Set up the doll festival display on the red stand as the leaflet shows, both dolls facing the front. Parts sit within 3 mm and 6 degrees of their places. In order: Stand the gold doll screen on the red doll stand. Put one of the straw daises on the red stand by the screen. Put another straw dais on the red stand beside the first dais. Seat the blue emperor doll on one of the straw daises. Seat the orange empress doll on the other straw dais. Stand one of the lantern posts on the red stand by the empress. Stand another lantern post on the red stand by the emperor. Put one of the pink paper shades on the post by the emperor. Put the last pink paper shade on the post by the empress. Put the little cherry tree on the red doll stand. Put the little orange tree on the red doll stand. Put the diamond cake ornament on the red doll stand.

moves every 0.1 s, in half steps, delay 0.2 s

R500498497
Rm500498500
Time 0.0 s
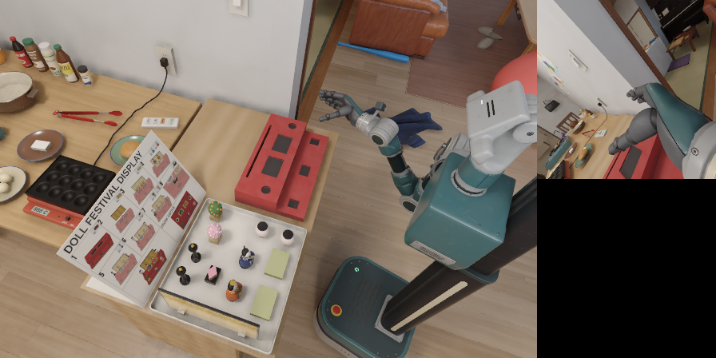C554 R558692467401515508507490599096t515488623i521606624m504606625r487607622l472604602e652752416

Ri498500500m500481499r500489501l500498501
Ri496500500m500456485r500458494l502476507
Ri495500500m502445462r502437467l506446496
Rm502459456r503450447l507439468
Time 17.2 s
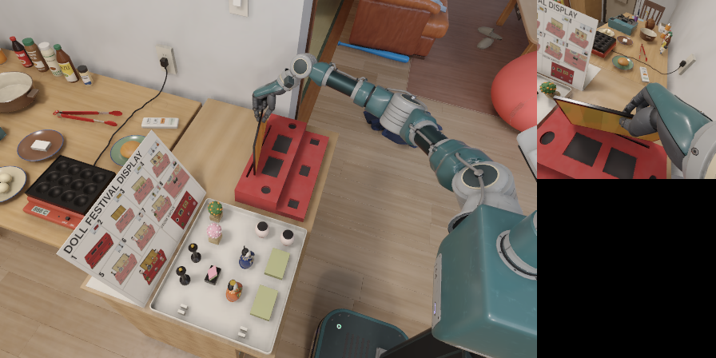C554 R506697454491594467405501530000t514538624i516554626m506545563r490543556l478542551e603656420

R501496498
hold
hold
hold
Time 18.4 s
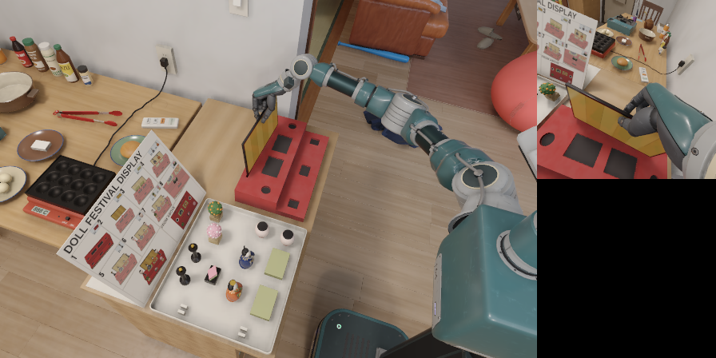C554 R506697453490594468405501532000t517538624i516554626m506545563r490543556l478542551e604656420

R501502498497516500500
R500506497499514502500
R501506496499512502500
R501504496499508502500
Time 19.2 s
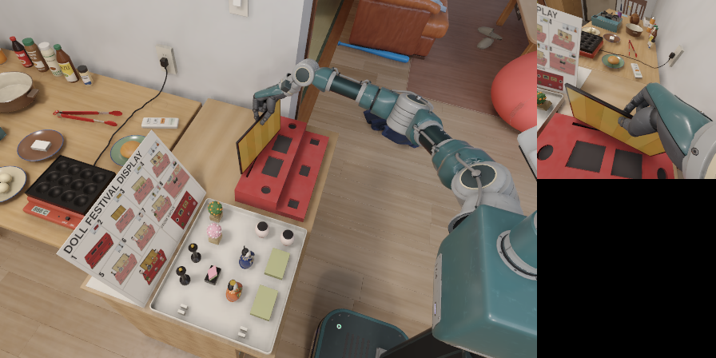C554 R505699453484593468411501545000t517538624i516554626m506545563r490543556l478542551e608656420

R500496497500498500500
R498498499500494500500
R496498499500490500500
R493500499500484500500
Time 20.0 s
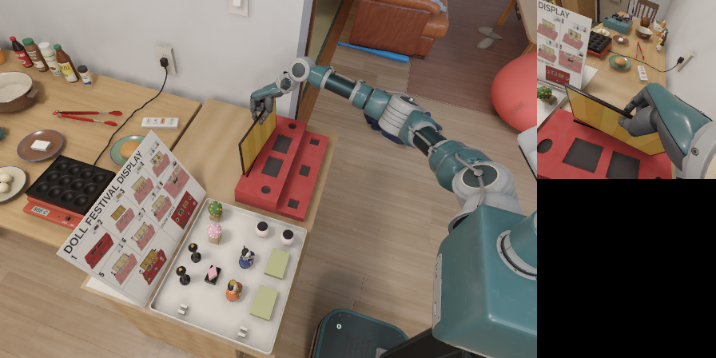C554 R504699454489593466406501534000t517538624i516554626m506545563r490543556l478542551e603657419

R498498499500490500500
R501500498
R505504497502500501500
R508506493502500504500
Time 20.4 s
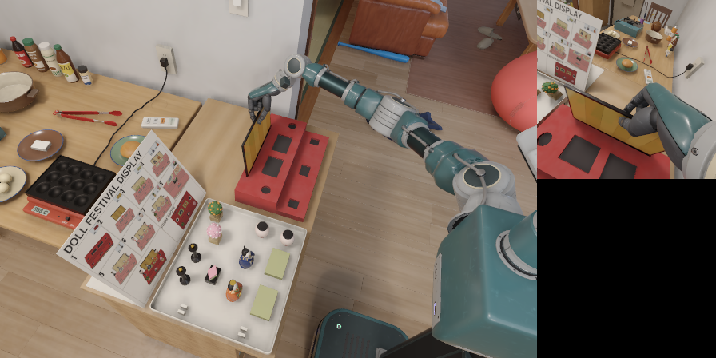C554 R502699455492594465403501524000t516538624i516554626m506545563r490543556l478542551e596657418

R511506493502500507500
R512504494504500508500
R514504495504500508500
R514504495504500508500t502523490i505474487
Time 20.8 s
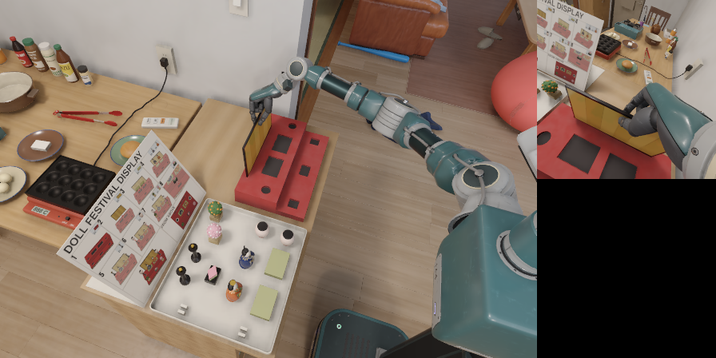C554 R503701454489594466403498524000t517538624i516554626m506545563r490543556l478542551e599658418

R515506497502502507500
R512508497502502507500
R511512499
R507514501500500503500
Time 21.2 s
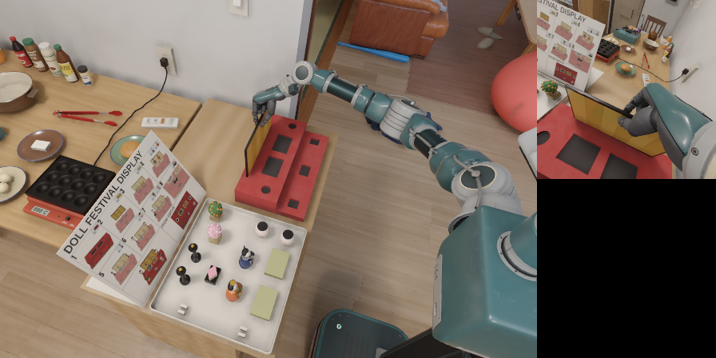C554 R505702453484594468403492524000t517538624i517554626m506545563r490543556l478542551e604659419

R500496500501500498500
Rt500522491
hold
hold
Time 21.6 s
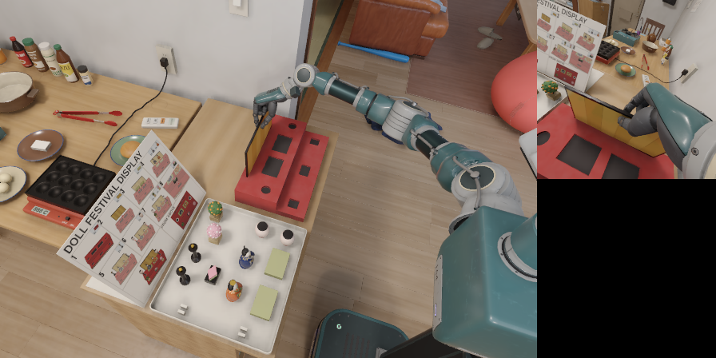C554 R505702453483593469403490524000t518538624i517554626m506545563r490543556l478542551e606660418

R504498498500500500500
hold
R503500500499500502500t500523490
R507504501498500503500
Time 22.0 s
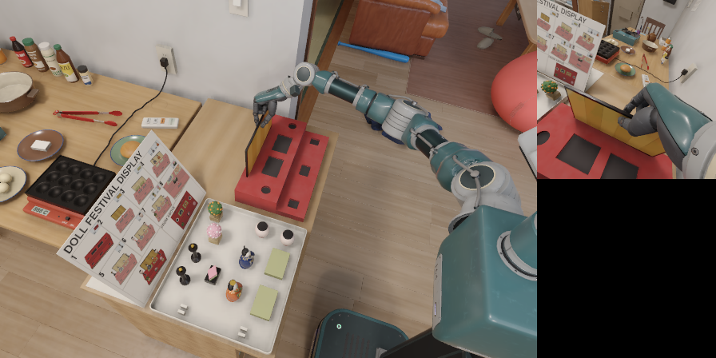C554 R505702453483593469403491524000t517538624i517554626m506545563r490543556l478542551e606660419

R510506503495502506500
R511508506
R508512503t499522491
R505516504
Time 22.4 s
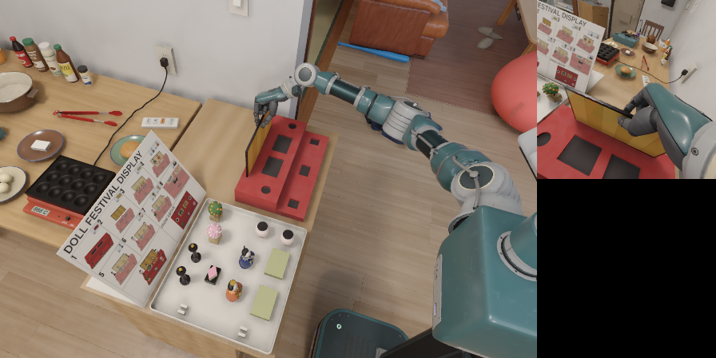C554 R506702453480592466404488525000t518538624i517554626m506545563r490543556l478542551e607660418

R502498501
R505492504
R505494504500500500500t497522490
hold
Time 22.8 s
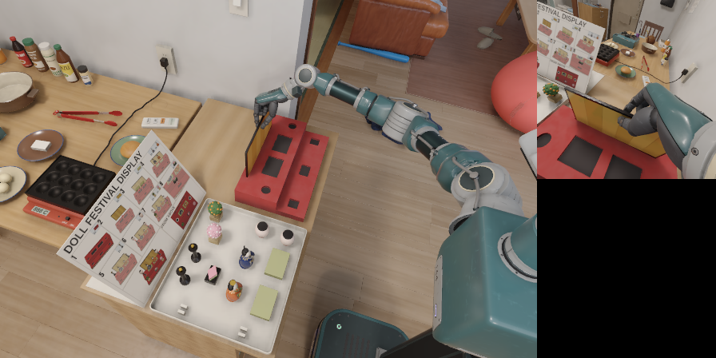C554 R506702453480592466404488525000t518538624i517554626m506545563r490543556l478542551e606661418

hold
hold
R506496502
R506488502501500498500
R504484501
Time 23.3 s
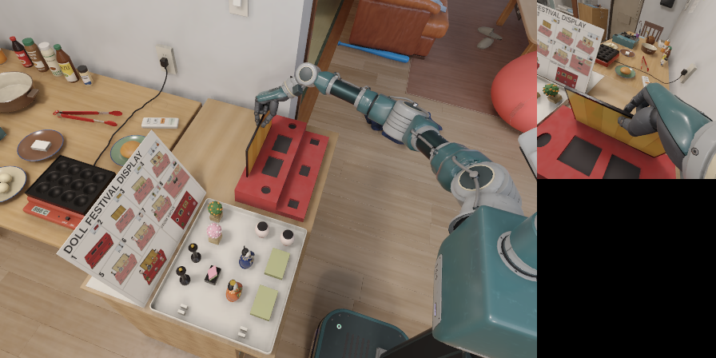C554 R506702453480592466404488525000t517538624i517554626m506545563r490543556l478542551e607661418

R502482497
R501486496
hold
hold
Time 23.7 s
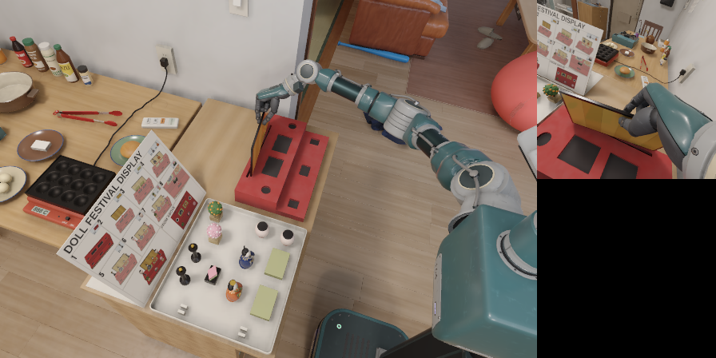C554 R507699454480592466404489525000t515538623i517554626m506545563r490543556l478542551e607660419

hold
Rt505521491i505473486
hold
hold
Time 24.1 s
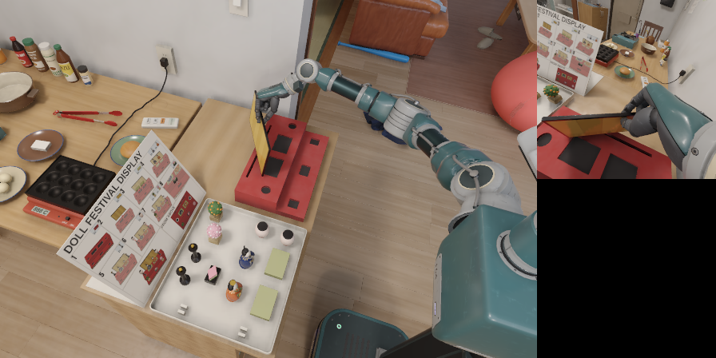C554 R506699454480592466404489525000t511539623i517554626m506545563r490543556l478542551e607659419

R501498496
hold
hold
Rt506522491i505474487
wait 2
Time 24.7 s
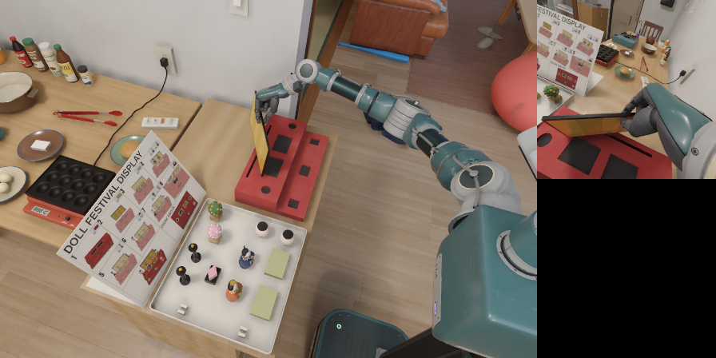C554 R506699453480592466404489525000t512538623i517553626m506545563r490543556l478542551e607659419

Rt506520493i504477489
R501494496t506518493i504478490
R502492497t506517494i504480491
R502490497t506516494i503481491
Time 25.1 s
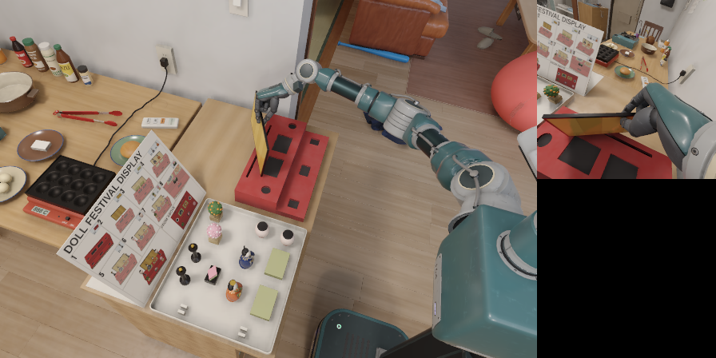C554 R506699453480592466404489525000t512538623i517553626m506545563r490543556l478542551e607659419

R502490497t506515495i504481492
R502490497i503482493
R502492497t503515495i503483493
R502492497
